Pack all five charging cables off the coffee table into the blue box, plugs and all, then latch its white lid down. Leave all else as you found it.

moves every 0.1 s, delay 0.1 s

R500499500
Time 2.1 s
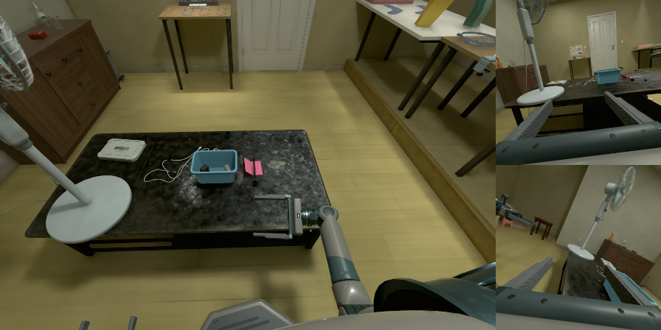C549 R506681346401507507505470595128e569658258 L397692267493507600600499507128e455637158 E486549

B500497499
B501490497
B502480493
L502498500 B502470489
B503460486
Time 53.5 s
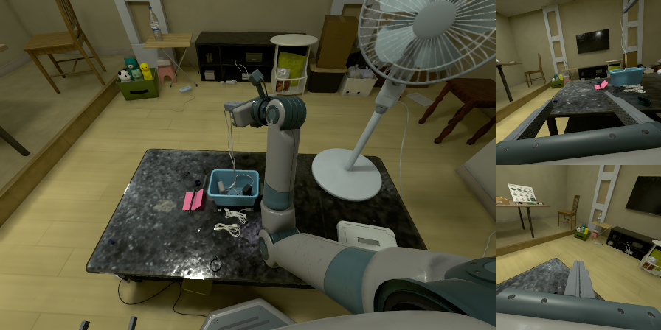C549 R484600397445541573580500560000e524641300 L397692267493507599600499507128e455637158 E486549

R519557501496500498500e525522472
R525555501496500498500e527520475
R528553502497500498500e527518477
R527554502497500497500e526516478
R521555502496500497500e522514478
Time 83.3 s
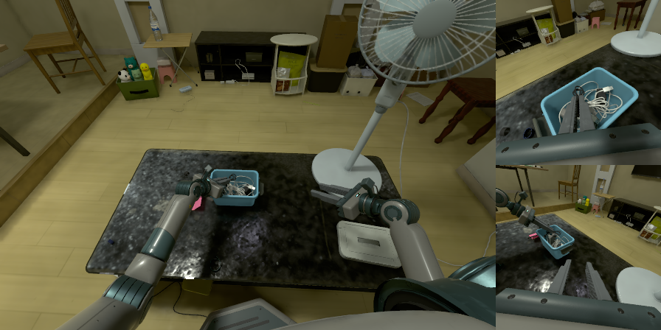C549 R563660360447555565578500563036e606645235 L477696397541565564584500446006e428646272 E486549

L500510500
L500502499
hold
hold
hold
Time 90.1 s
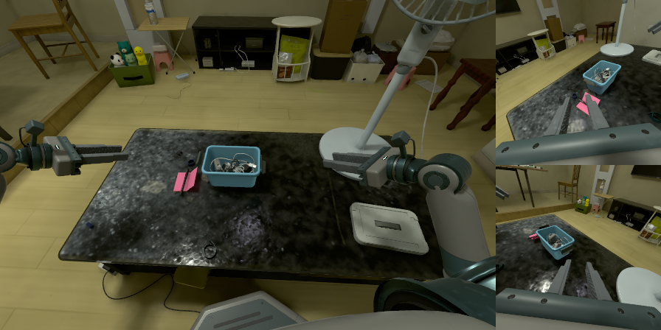C549 R564618361447555565578501563036e623636256 L401618369559554560571500430036e358615251 E486549

hold
hold
hold
hold
B500500498
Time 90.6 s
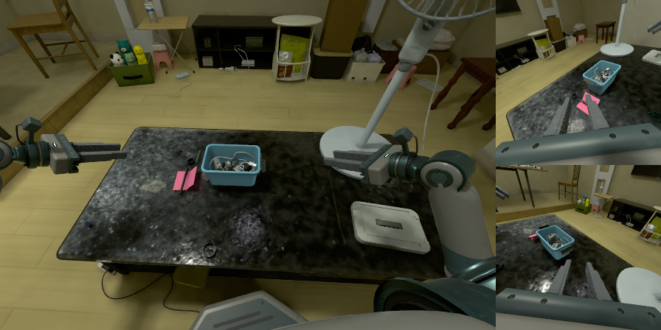C549 R564617361447554565578501563036e623635257 L401617369559554560571500430036e358615251 E486549

B499498491
B498496478
B497494463
B496492449
R501500499 B495490439
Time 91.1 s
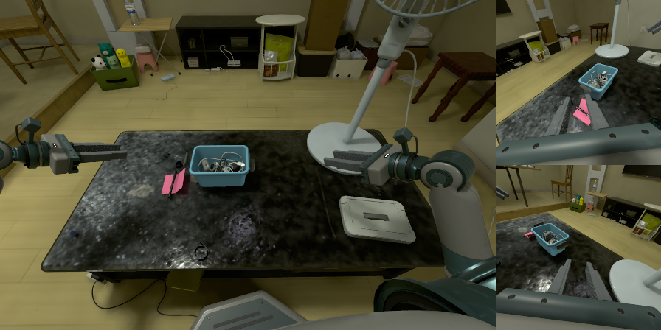C549 R564617361447555565578501563036e624635257 L401617369559554560571500430036e359615251 E486549

B495489431
B494488426
B494488424
B493488425
B494489429
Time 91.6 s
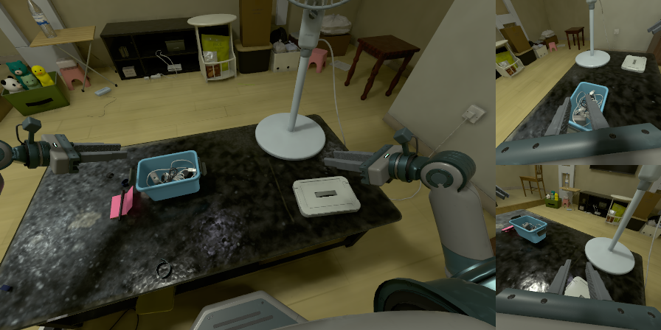C549 R564617360447554565578501563036e623635257 L401617369559554560571500430036e358615251 E486549

B495490436
B496491446
B497493458
B498495472
B499498486
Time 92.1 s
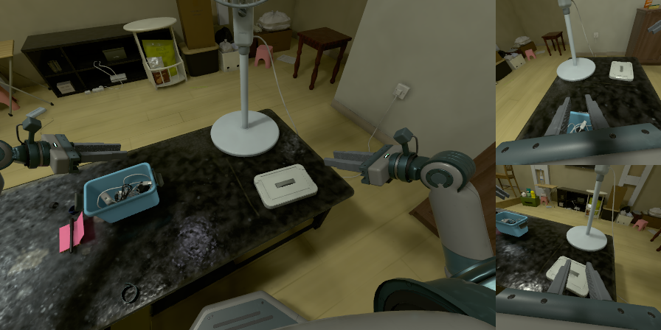C549 R563617360447554565578501563036e623635257 L401617369559555560571500430036e358615251 E486549

hold
hold
hold
hold
hold
E513499
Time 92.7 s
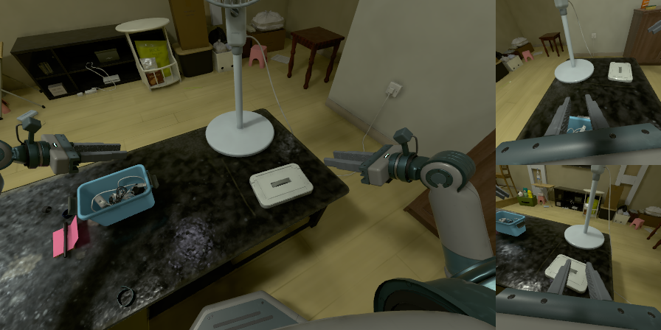C549 R564617360447554565578501563036e623635257 L401617369559554560571500430036e358615251 E486549

E540496
E575493
E607490
E627488
E632488
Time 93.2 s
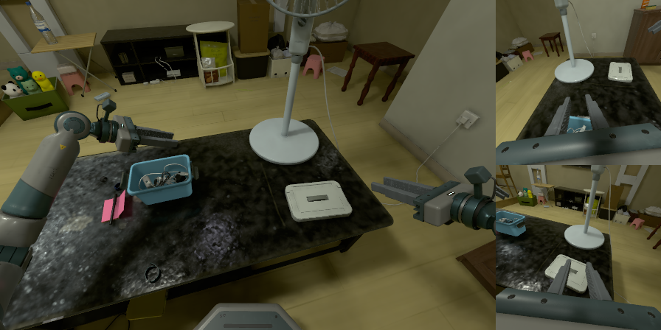C547 R607618326476554580596501529036e624636208 L460618396577554533539500408036e376615302 E508547

E620489
E593491
E556495
hold
hold
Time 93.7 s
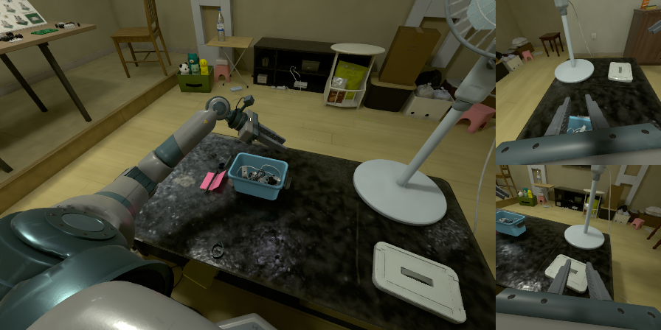C544 R638618268514554583599501483036e600637154 L537618396584554495494500400036e421616349 E535544

hold
hold
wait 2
L509503491500501500500
L519508481500502500503
L532514469500504500500
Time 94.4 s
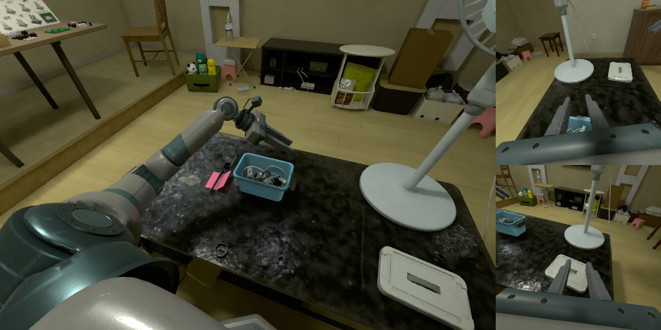C544 R639618266515554583598501482036e600637153 L541620393584554494492500400039e423617350 E535544

L540518461500505500500
L544521456500506501500
L547521454500506500500
L547521453501507500500e537521491
L548522453501507500504
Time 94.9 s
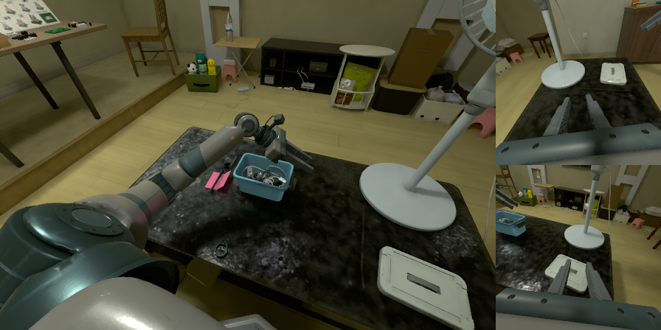C544 R639618266515555583598501482036e600637154 L559628376583555487485500401039e434624347 E535544

L548522453500507501500
L548522454500506501500
L547522454500506500500
L547522454500506500500
L547522453500506500500
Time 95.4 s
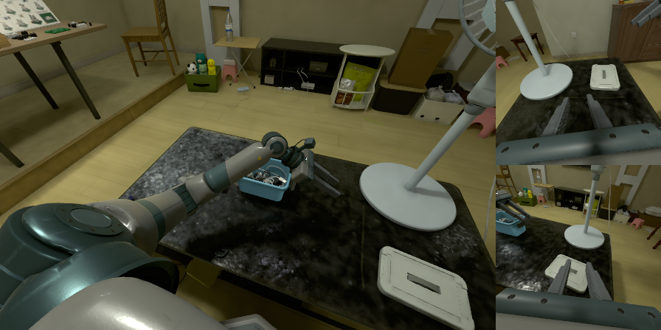C544 R639618266515554583598501482036e600637154 L578638357581556479475500403043e450631343 E535544

L547522453500506501504e543514482
L547522453501506500500
L547522454501506500500
L547522454501506500500
L547522454500506501500
